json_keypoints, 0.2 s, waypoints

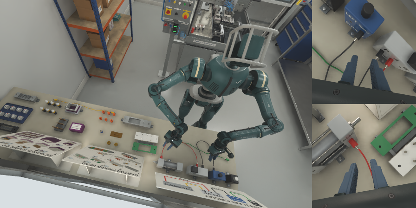R 533 -301 106, 36 -26 -90, -49 -87 6, 27. L 551 22 115, 42 6 -91, 45 -88 15, 27. Base. Camera 813 -429 1099, -52 0 -85, -18 98 10
{"right": {"points": [489.9, -269.7, 213.5, 544.2, -280.5, 104.5, 521.4, -321.0, 107.1]}, "left": {"points": [501.0, 14.8, 223.9, 561.5, 1.2, 118.6, 540.7, 42.2, 111.6]}, "base": [0.0, 0.0, 0.000]}

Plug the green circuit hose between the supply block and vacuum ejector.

{"right": {"points": [475.0, -249.9, 214.0, 525.7, -276.0, 105.9, 492.0, -308.0, 107.8]}, "left": {"points": [494.3, 39.8, 223.9, 552.0, 47.7, 116.4, 519.9, 81.1, 111.7]}, "base": [0.1, 0.2, 0.000]}
